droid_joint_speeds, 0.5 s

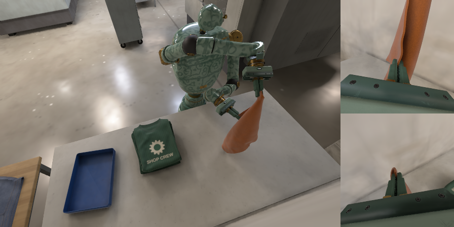R joints 135 -7 -113 70 -141 101 65, 618 4 1332, 85 -34 -40, -37 -93 0, 3. L joints 47 -9 -58 88 -18 -111 100, 578 -1 1117, 93 36 -6, 36 -93 -1, 3. Torso joints 368. Base. Camera 971 -475 1853, -60 13 -79, 31 95 -7

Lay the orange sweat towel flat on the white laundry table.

[-0.02, 0.55, 0.13, 0.66, -0.18, -0.45, 0.11, 0.97, 0.08, 0.41, 0.18, 0.63, 0.73, 0.20, -0.61, 0.96, -0.001, 0.000, 0.000, 0.000]
